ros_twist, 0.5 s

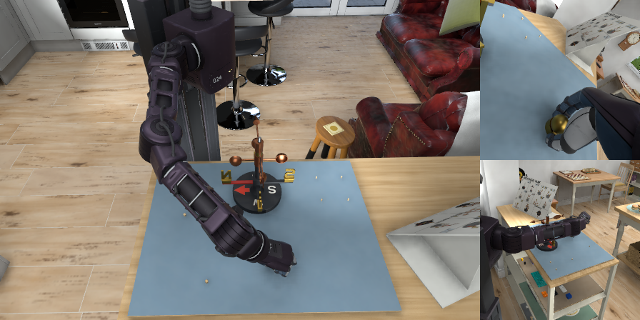R 603 -364 24, 0 0 -100, 76 65 0, 23, tips 13 21 105, 20 57 106, 5 56 105, -8 34 55, -18 33 50. Base. Camera 732 -639 721, -43 51 -74, 77 64 -1

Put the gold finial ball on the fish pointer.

twist: {linear: {x: 0.000, y: 0.000, z: 0.000}, angular: {x: 0.00, y: 0.00, z: 0.00}}
gripper: {position: 0.005}
thumb: {thumb_x: 0.001, thumb_y: 0.019, thumb_z: -0.004}
index: {index_x: -0.002, index_y: -0.008, index_z: -0.003}
middle: {middle_x: 0.000, middle_y: -0.008, middle_z: -0.003}
ring: {ring_x: 0.000, ring_y: 0.000, ring_z: -0.006}
little: {little_x: 0.000, little_y: 0.000, little_z: -0.004}
cmd_vel: {linear: {x: 0.000, y: 0.000}, angular: {z: 0.000}}
